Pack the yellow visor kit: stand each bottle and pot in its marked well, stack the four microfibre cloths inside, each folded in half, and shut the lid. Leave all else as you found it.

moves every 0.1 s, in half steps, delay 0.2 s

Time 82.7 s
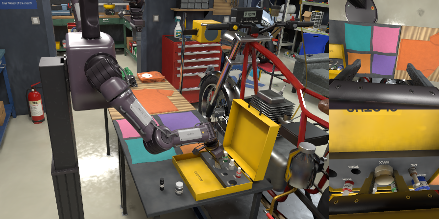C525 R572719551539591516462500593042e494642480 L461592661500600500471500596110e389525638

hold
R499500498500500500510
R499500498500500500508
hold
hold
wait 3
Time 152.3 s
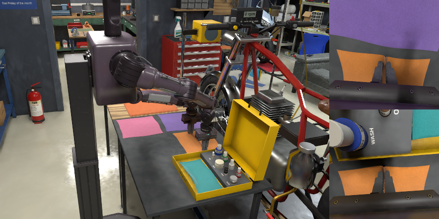C525 R559727596500600499405500469004e523618546 L543727645500600500595499531007e457655626

hold
hold
R497506495
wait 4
R497504495
L497508499
R497506495
L497506499
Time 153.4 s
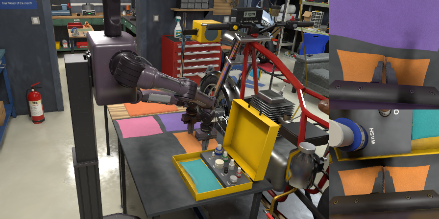C525 R559727596500600499405500469003e523618545 L543727645500600500595499531007e457655626

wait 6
L496504497
hold
L497506499
R497504495
hold
hold
R497506495
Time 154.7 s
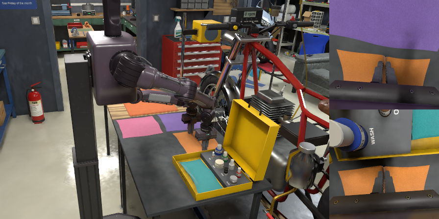C525 R559727596500600499405500469003e523618546 L543727645500600500595500531007e457655626

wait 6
L496504497
R497500495 L495500498
R497492495 L496492500
R497480495 L497480499498500501495
R495466496502500499500 L498468496
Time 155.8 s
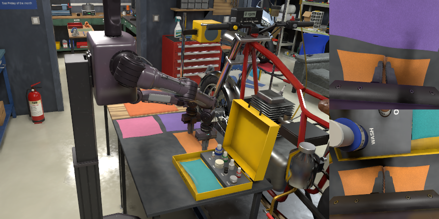C525 R559727596500600499405500469003e523618545 L543727645500600500595500531006e457655626

R495456496 L497458495
R495450496 L496450497
R495448496 L496446497
R494446494 L495444496
R488444490501500497500 L489444492502502499500
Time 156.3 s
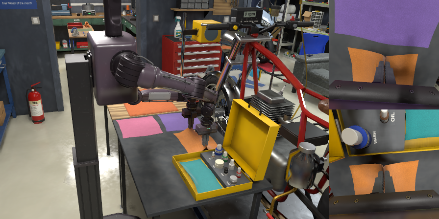C525 R559718596500600500405500469003e530612538 L543718645500600499595500531003e456656623

R479446486502502495500 L480446488502502495500
R469448480504502491500 L469450480503500489500
R460450476506500486500 L462452475506500486500
R455454472505500484500e517474450 L459454474506500486500
R455456472505500484500 L458456472504500486500
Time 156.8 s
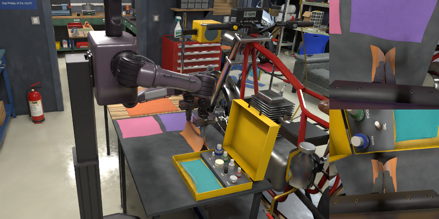C525 R554702593507600502405507470003e537604526 L538702642506600502595494531003e451658617

R459460465503500485500 L462460466505500484500
R468462456504500486500 L469462458505500484500
R480468445503500489500 L480468445503500489500
R492478434502500492500 L494478433502500492500
R506490422502500495500 L507488424502500495500
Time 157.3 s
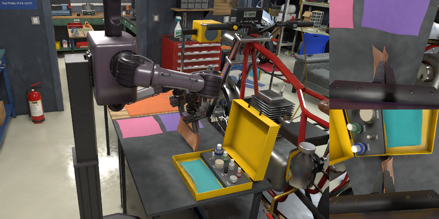C525 R544692584520598507407521470003e540598511 L529692634520598506593479530003e434660610

R517496416 L518496418
R523500415 L520500415501500497500
R523500415501498497500e479482414 L522498414
R521498416 L521498416498502496500
R520498415501500497500 L521498416498502496500
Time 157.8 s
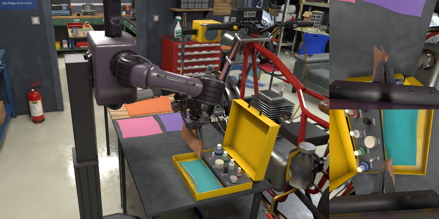C525 R548689561525596509408526471003e539595489 L532689610524597509592474530003e433660617

R521500416 L521498416501500497500
R520500419 L520498419501500497500
R520498426501500497500 L519500424
R518498432 L517500430499500498500
R515498435499500498500 L515498435
